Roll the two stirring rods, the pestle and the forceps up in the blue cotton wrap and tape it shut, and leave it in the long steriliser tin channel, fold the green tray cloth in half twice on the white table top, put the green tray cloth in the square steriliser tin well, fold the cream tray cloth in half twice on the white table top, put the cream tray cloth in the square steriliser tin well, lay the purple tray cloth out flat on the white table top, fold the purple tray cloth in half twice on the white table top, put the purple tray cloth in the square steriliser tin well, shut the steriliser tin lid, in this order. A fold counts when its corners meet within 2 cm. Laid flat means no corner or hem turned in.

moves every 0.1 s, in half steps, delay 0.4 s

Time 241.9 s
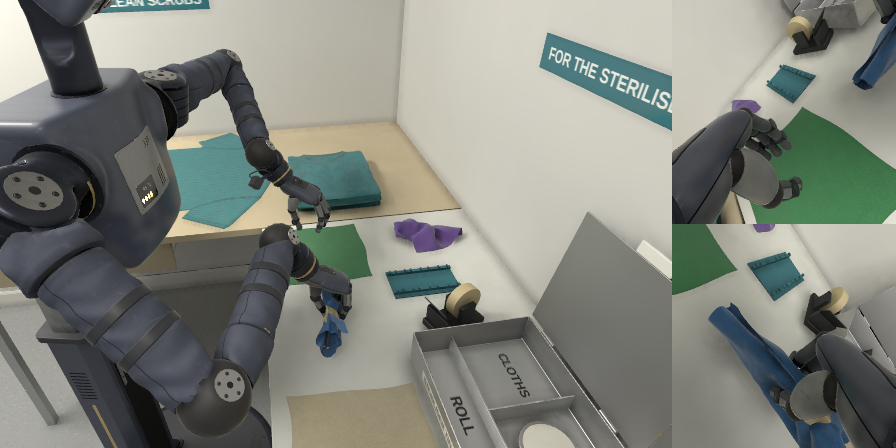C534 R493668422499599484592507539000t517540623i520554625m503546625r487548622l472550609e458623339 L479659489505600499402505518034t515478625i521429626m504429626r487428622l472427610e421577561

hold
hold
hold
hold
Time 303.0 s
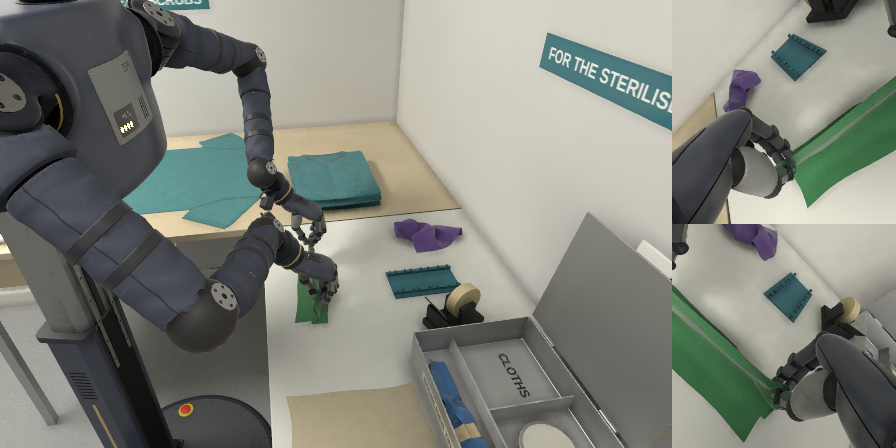C534 R486672440500600499595500531000t516539624i521552626m504552625r487547622l473550610e454602354 L478671489500600500400500497001t515459622i521445624m504443624r487447622l472445609e440571549

Re504498502 Le506498497
hold
hold
hold
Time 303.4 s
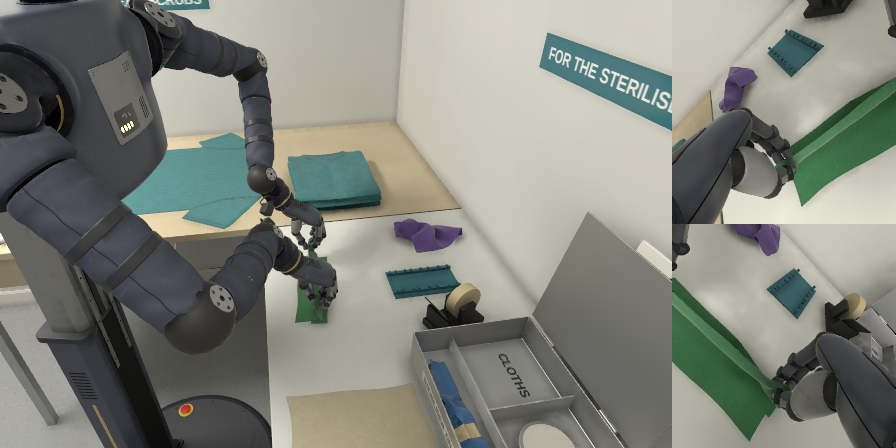C534 R486675440500600499595500531000t516539624i521552626m504552625r487547622l473550610e453603355 L478675489500600500400500497001t515459622i521445624m504443624r487447622l472445609e440574548

R508500501500500502500 L506502501500500502500
R516502502499500506500 L514504503501500506500
R522504504497500508500 L520504502499500508500
R524504504497500508500 L522504504499500508500
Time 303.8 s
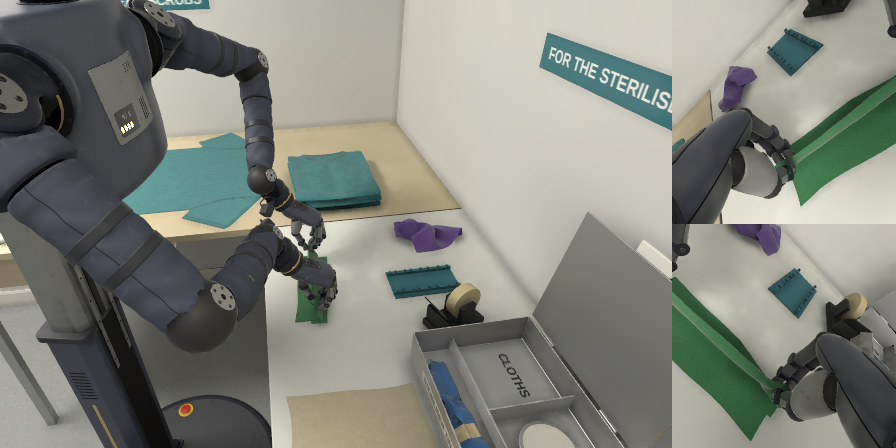C534 R486676440500600499595500531000t516539624i521552626m504552625r487547622l473550610e454603355 L478675489500600500400500497001t515459622i521445624m504443624r487447622l472445609e441573548

R522504504499500506500 L522504504501500508500
R521504504499500506500 L518506502501500508500
R518504502497500506500 L516508502499500508500
R516506502497500508500 L516508502499500508500
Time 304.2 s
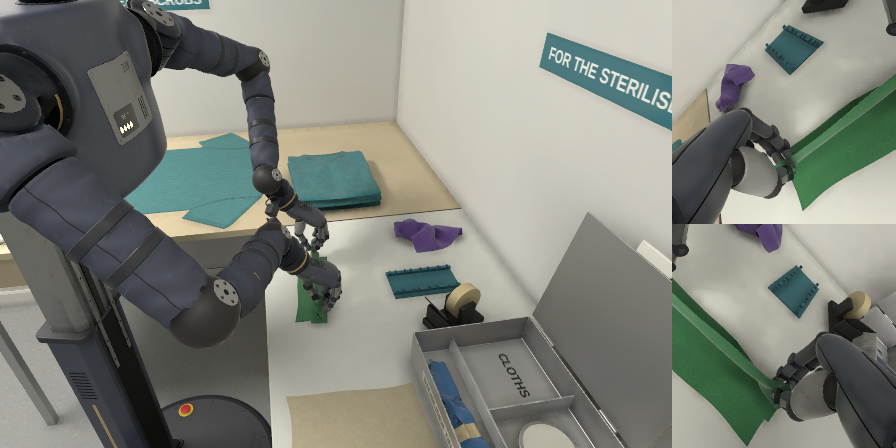C534 R489676440496600498595504531000t516539624i521552626m504552625r487547622l473550610e455602357 L480676490496600500400496496001t515459622i521445624m504443624r487447622l472445609e443573547

R514510503499500508500 L517508504501500506500
R514510503499502506500 L514510503501500506500
R514510503499500506500 L512510503501500508500
R512508503499500506500e510490515 L512508501499500506500
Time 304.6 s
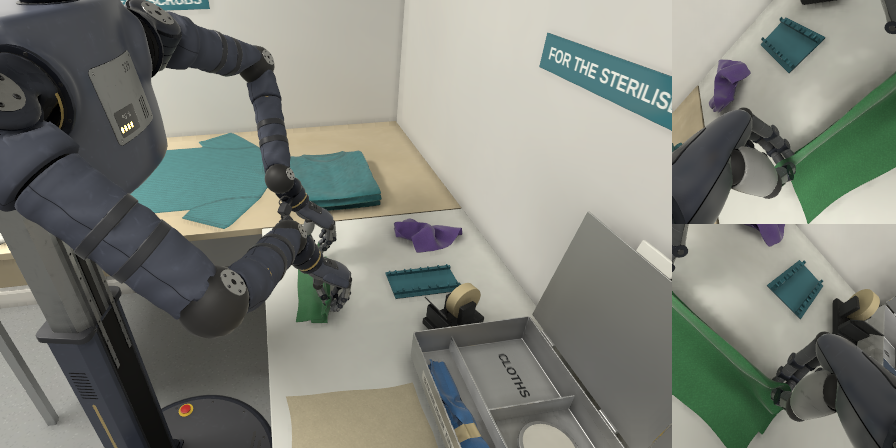C534 R493677441491600496595510531000t516539624i521552626m504552625r487547622l473550610e457600360 L484677490490599499401490497001t515459622i521445624m504443624r487447622l472445609e445572546

L508504501498500504500
R502500500
hold
hold
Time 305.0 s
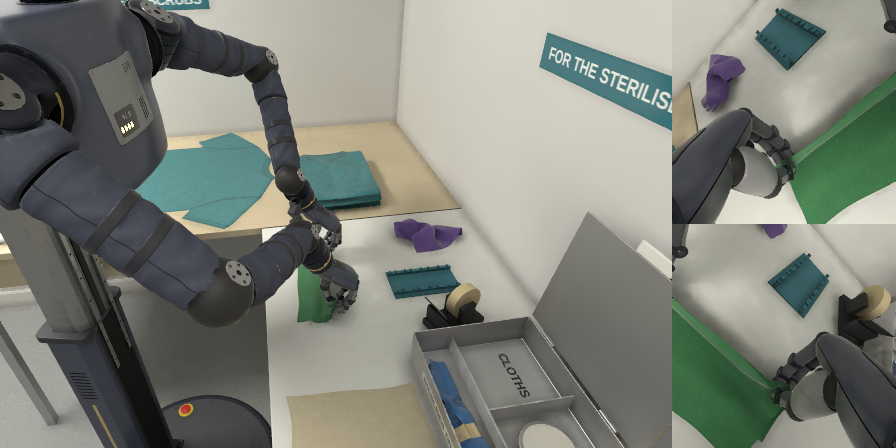C534 R496679442485599495594516530000t516539624i521552626m504552625r487547622l473550610e458599363 L487679491484599500401484496001t515459622i521445624m504443624r487447622l472445609e448572544

hold
R500500500 Lt500498500
Rt500502499i500500499m500502500r500505500l499504500 Lt500502500i500499500m500498500r500497500l500497500
Rt500495500i500508500m500509501r500510500l498513501 Lt500508502i500493501m500494501r500491500l500493500
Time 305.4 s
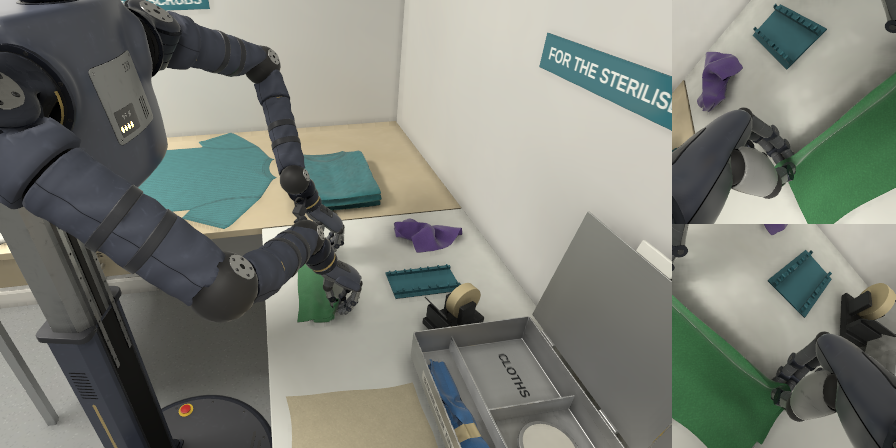C534 R497680442484599495594517530000t516539624i521552626m504552625r487547622l473550610e459598364 L488680491482598499402482497001t515459622i521445624m504443624r487447622l472445609e449572544

Rt499489501i500514501m500513501r499518500l499518500 Lt500512502i500490501m500492501r500492499l500490500
Ri500513500m500512500r500513500 Lt500511502i500491501m500493501r500491499
Ri500507500r501509499l501507499 Lm500496500r500493500l500493500
Rt500497500r501505500l501503499
Ll500497500
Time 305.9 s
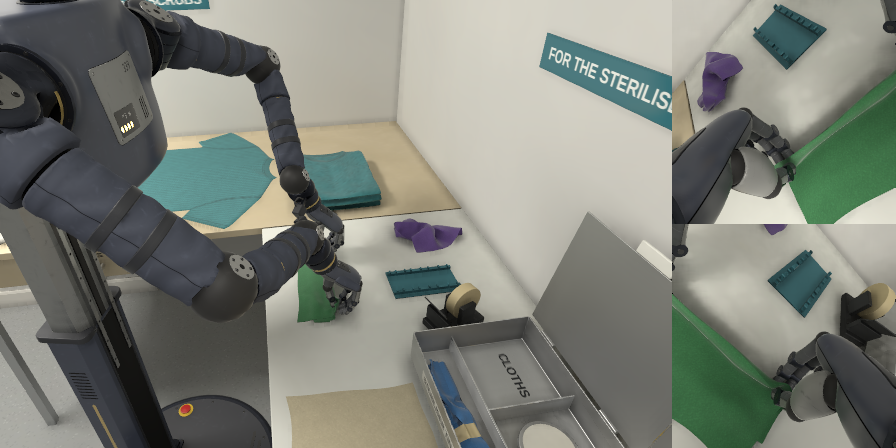C534 R497680442484599495594517530001t516538623i521554625m504554625r487551622l472554610e459598364 L488680491483598499402482497005t515462623i521443624m504441625r487444622l472442609e449572544

hold
hold
hold
R502486500500500496500t500492500i500508500m500508500r500508500l500508500 L502486500502500496500t500508500i500492500m500493500r500492500l500492500
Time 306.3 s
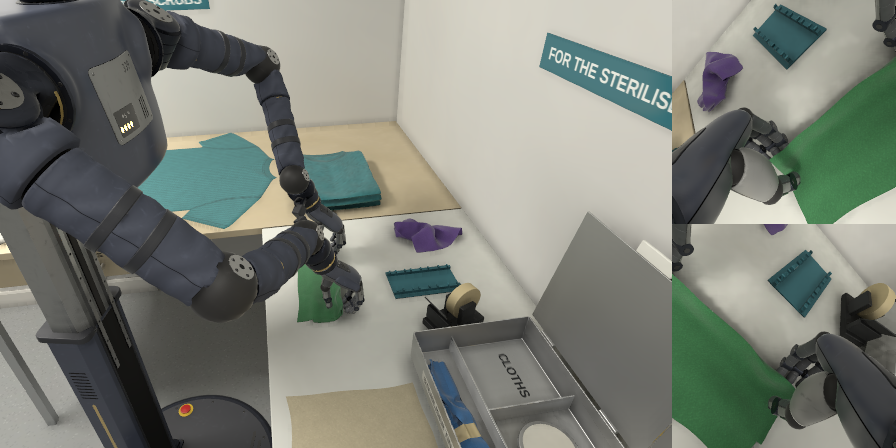C534 R497680442484599495594517530023t515528624i521566625m504566625r488565621l472568609e459598364 L488680491483598499402482496023t515472625i521434625m504434625r487434621l472433609e449572544

R502472500501500492500t500491500i500509500m500509500r500509500l500509500 L502472500501500490500t500509500i500491500m500491500r500491500l500491500
R496468498505500489500 L496468500501500486500e486488516
R488474497505500485500 L486474499501500486500
R475484495505500485500 L477484494501500486500
R467496493505500485500 L467494493501500486500
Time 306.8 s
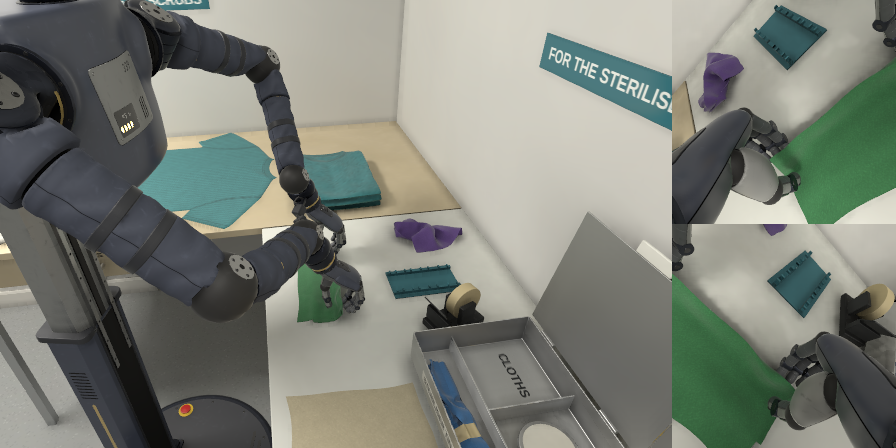C534 R497679442485599495594516530027t515526624i521568626m504568625r488569622l473570609e459598364 L488679491484599499401484496026t515474625i521432625m504432625r487432622l472430609e449571544

R463500494505500485500 L463500494500500484500
R463500492505500485500 L463502494500500484500
R463500494505500485500e480512482 L463502494500500484500
R465502494505500485500e482512484 L465500494501500486500
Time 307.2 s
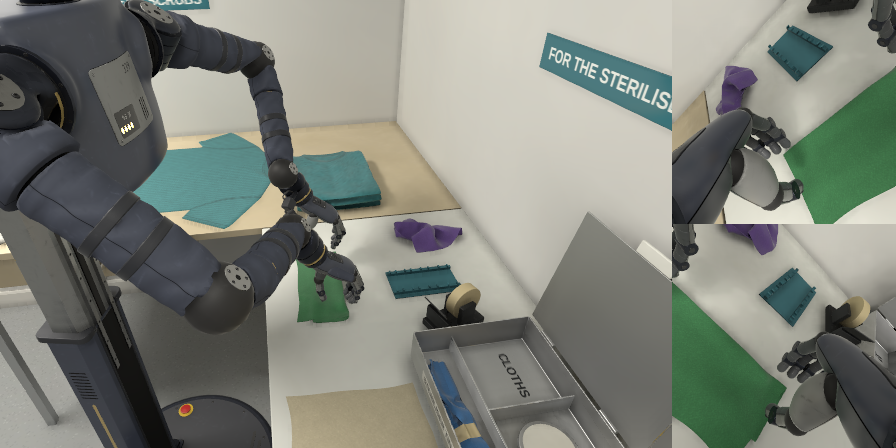C534 R495673441495600498595506530041t515519624i521575626m504575625r488576622l473578609e458599359 L486673491494600500400494496041t515481625i521425625m504425625r487424622l472423609e445570547

R469502493505498487500 L469500493501500488500
R475502495503500492500 L475500495501500490500
R488500497 L488500497
L496502498500500498500
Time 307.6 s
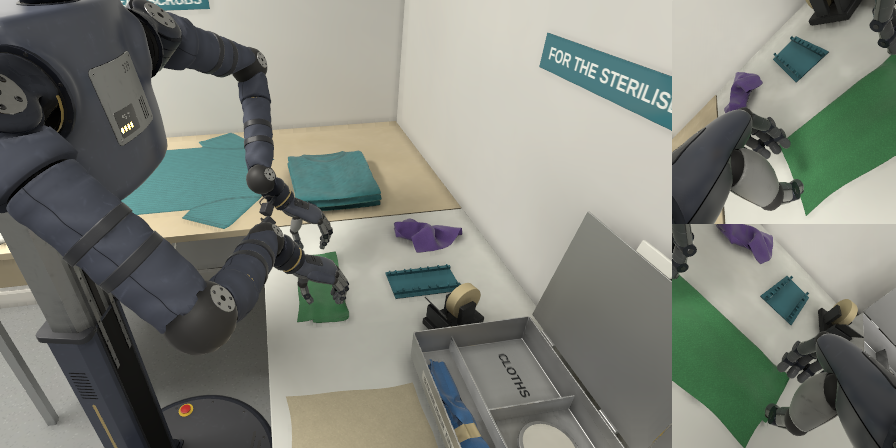C534 R487673440506600502595494530042t515519624i521575626m504575625r488576622l473578609e453603354 L479673490507600500400507496041t515481625i521425625m504425625r487424622l472423609e440574548

L500502500
hold
R500500500
hold
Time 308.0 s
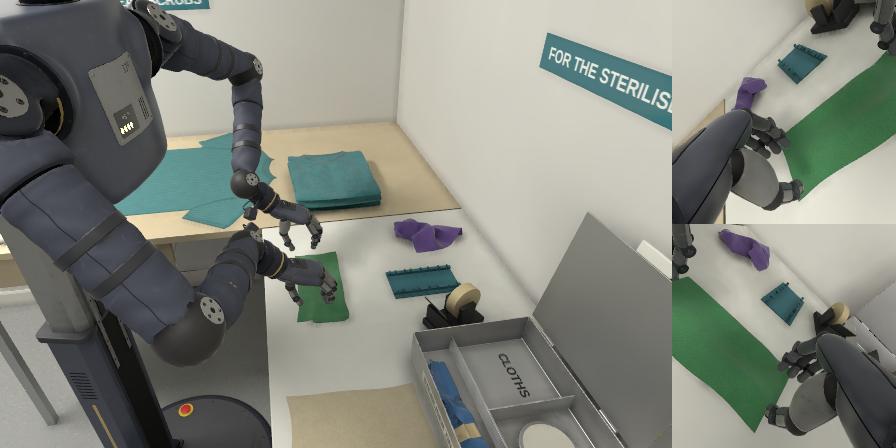C534 R482673439513599504594486530042t515519624i521575626m504575625r488576622l473578609e450605352 L474673488514599501401514496041t515481625i521425625m504425625r487424622l472423609e437576548

R498504500500500498500 L500502502500500498500
R498510504501498494500 L505510506500500496500
R497516506503498492500 L507516507501500494500
R497518506503500492500 L509518507501502492500
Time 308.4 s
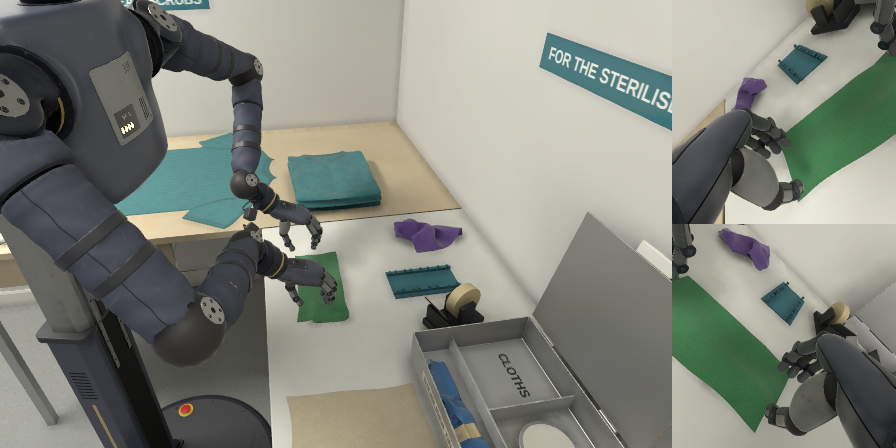C534 R483673439513599504594487530042t515519624i521575626m504575625r488576622l473578609e450605352 L474673488514599500401514496041t515481625i521425625m504425625r487424622l472423609e437577548

R496520504503500492500 L509518509501500490500
R496520504503500492500 L507520507501500490500e505512489
R498518504503500492500 L505518506499500492500
R498518502 L504516504
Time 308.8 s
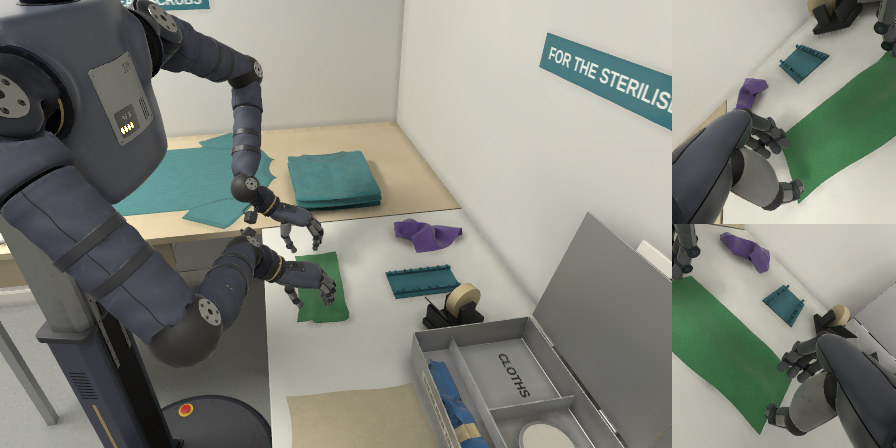C534 R482676440517598505593482531042t515519624i521575626m504575625r488576622l473578609e449606353 L475676490518598501402518497041t515481625i521425625m504425625r487424622l472423609e437578548

R498516500 L500516500
R500514500 L500516500
R500510500 L500510500
R500504500 L500504500
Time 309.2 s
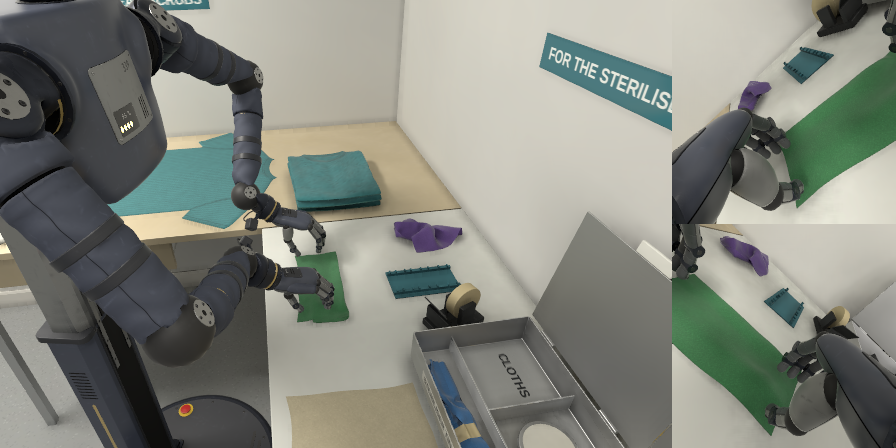C534 R482680441523597507592476530042t515519624i521575626m504575625r488576622l473578609e445609355 L477680491524597501403524497041t515481625i521425625m504425625r487424622l472423609e437581546

hold
hold
Lt500501500
R498502498t501499501 L496502500t500502500
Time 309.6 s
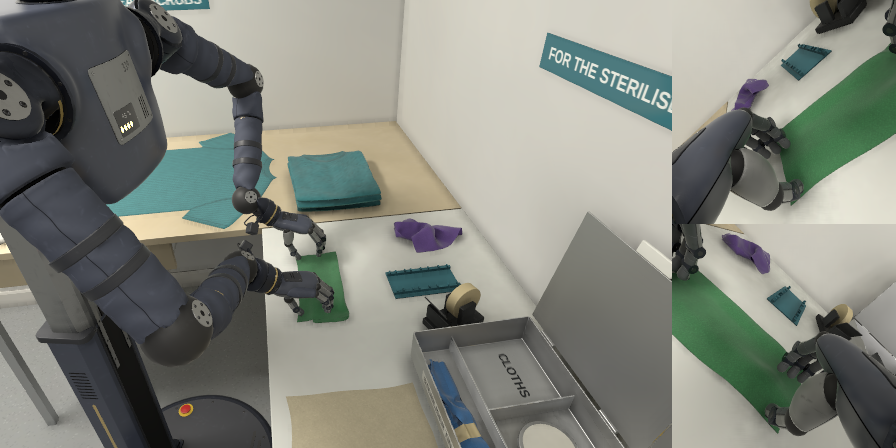C534 R482683441523597507592476530041t515519624i521575626m504575625r488576622l473578609e444610356 L477682491524597501403524497041t515481625i521425625m504425625r487424622l472423609e437583544

R492502497 L488502499
R486502497t501498501e500502498 L481500496
R484502498 L478500496t499503500
R484502498t500496500 L478502496
R481502496t500496500 L478502496
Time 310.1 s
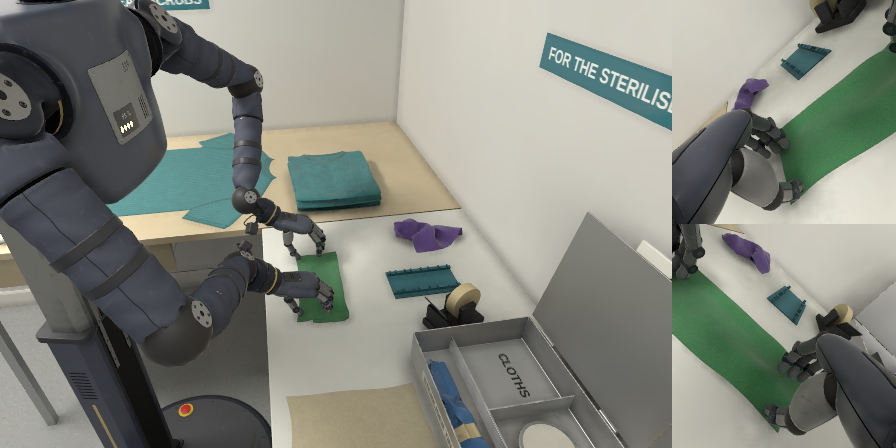C534 R482683441523597507592476530040t515520624i521575626m504575625r488576622l473578609e444610356 L476683491524597501403524497040t515480624i521425625m504425625r487424622l472423609e437583545

R483502496t500495500 L479500496
R484502498 L479500496t500503500
R484502498 L479502496
R484502498 L479502496
